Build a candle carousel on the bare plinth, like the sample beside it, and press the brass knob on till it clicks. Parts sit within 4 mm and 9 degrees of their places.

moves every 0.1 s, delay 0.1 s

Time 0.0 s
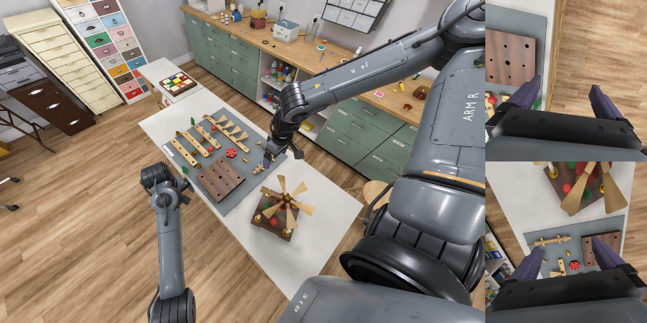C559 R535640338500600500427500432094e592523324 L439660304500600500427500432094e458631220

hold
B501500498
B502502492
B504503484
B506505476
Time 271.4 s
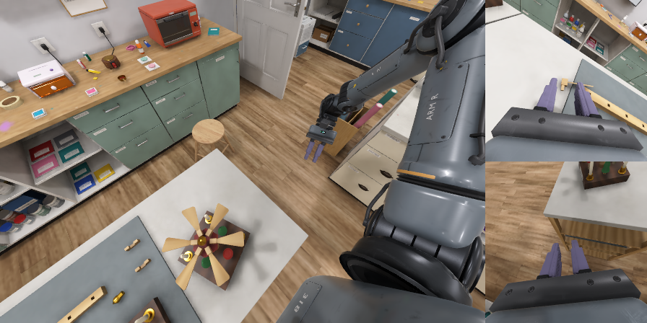C559 R566640334471569434409500541023e584524325 L306661138432548556550474583036e412581114

hold
hold
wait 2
L496505505500501500500
L491512510
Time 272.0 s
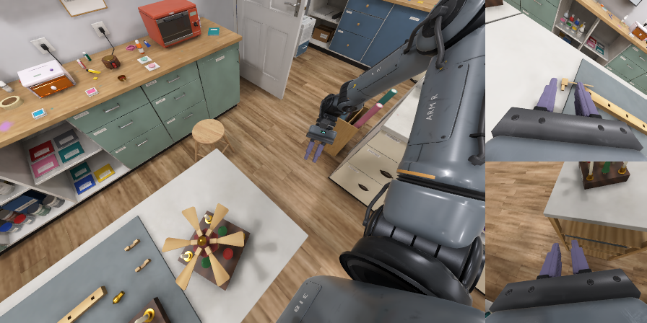C559 R566640334471569434409500541023e584524325 L306662138432548556550474583036e412581114

L488517514501501500500
L487519515
L487519514
L489516512
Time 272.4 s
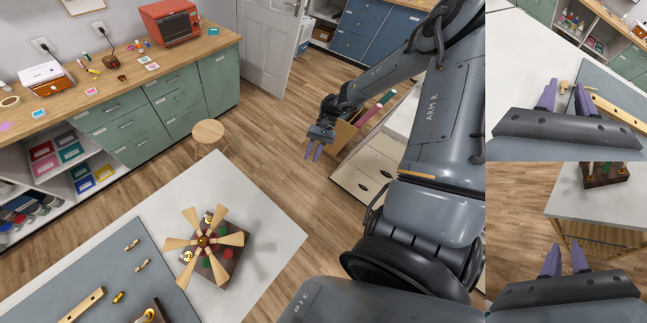C559 R566640334471569434409500541023e584524325 L301668143433547558552474582036e411593119

L492513509
L494509506
L496506504
L498503502
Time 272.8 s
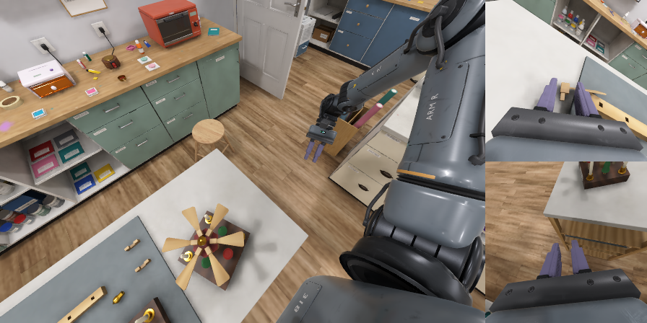C559 R566640335471569434409500541023e584524325 L297674147433547558552474581036e409601126

hold
L500501500500500500464
hold
hold
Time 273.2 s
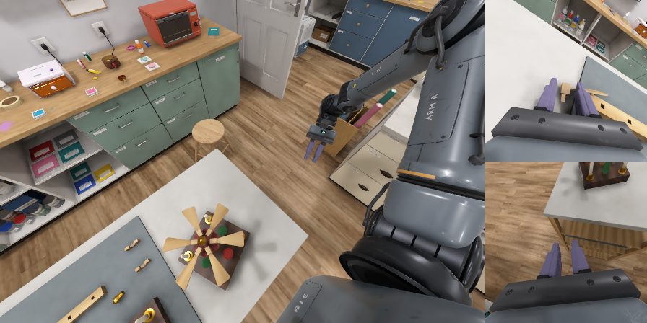C559 R566640334471569434409500541023e584524325 L296675148433547557552474582036e409602128

hold
hold
hold
hold
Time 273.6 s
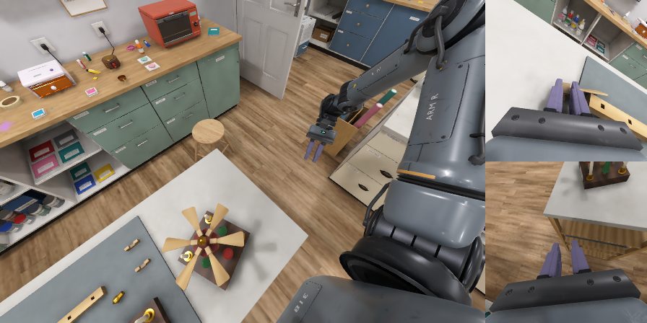C559 R566640334471569434409500541023e584524325 L296675148433547558552474582017e409602128

hold
L500491500
L500480501
L500469503498501499500
L502465510497501498500
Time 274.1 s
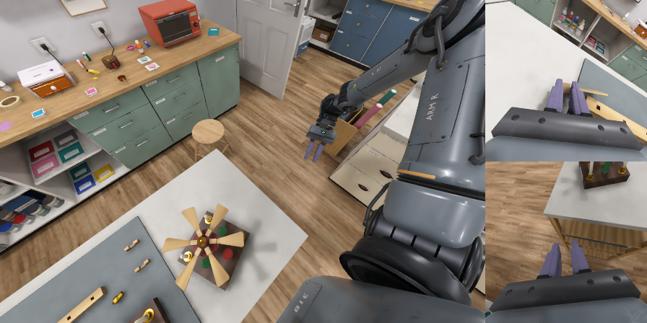C559 R566640335471569434409500541023e584524324 L296671148433547557551474582017e409598124

L506469525496501497500
L510478540495502497500
L512487548495503498500
L512494550495502498500
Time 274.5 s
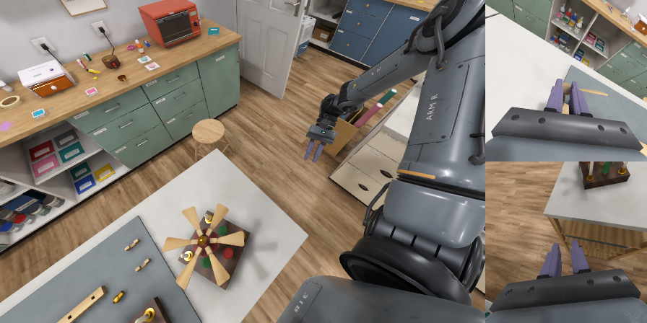C559 R566640334471569434409500541023e584525325 L299658159436553555552477582017e410580117

L511500550495502497500
L511506549495502497500
L510515544494502497500
L509523534494502497500
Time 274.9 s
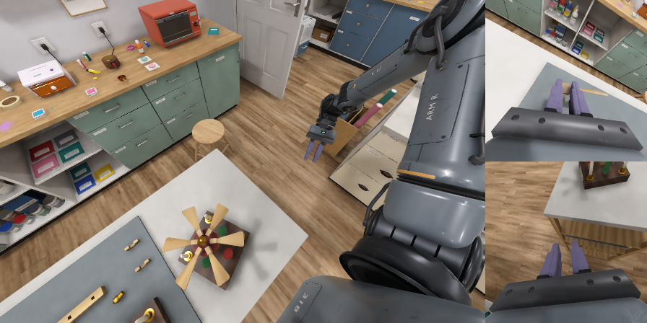C559 R566640334471569434409500541023e584524325 L304657180439559553554482582017e408580118

L505528519
L502529506499501499500
L500522500499500500500
L500514499
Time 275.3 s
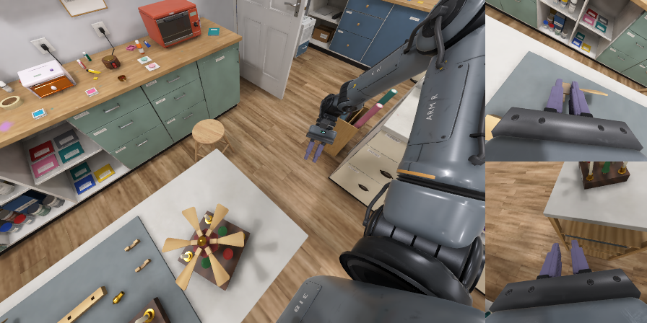C559 R566640334471569434409500541023e584524325 L306669190443564551555485582017e406588124

L500509499
L500506499
hold
hold
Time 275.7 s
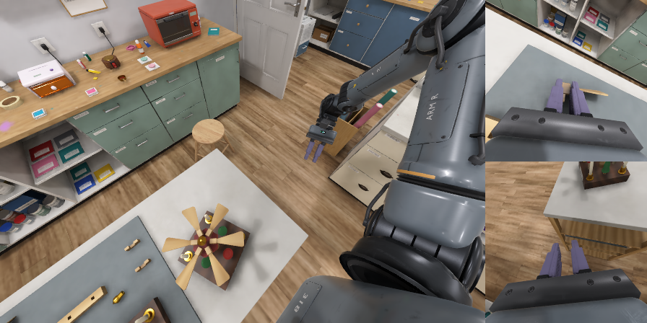C559 R566640334471569434409500541023e584524325 L306673190442564550555485582017e406591126

R495500503501502502500 L500501500500500500512
R488500506502505504500 L501500499
R479500512504508506500 L504493496
R471500516506509508500 L508484492
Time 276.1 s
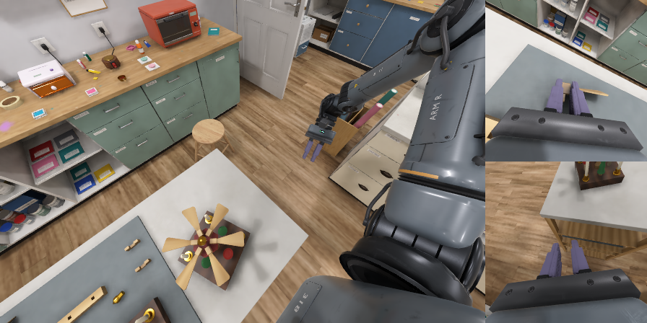C559 R564640336467569436410497544023e587525324 L306673190442564551555485582017e406591126

R465499519506510509500 L511473487500499499500
R463499520506511509500 L514469486501497498486
R467499519505511509500 L511476492503492496500
R473500515505509508500 L506489500505487494500
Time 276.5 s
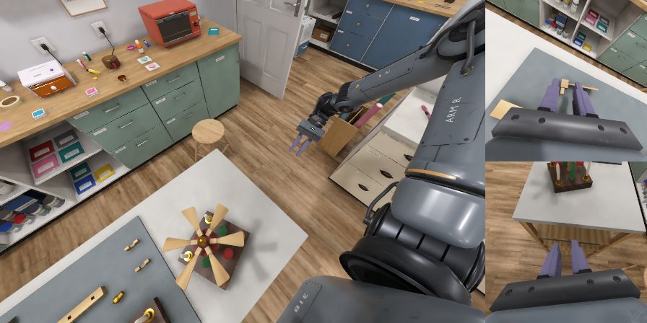C559 R551640343451569447418484554023e596529323 L310665186442564550554484583029e408579118

R483500511504507506500 L503495506506485494500
R490499507502504504500 L503496507506485494500
R495500503501502502500 L504497506505485493500
R497500501 L503498507505484493500
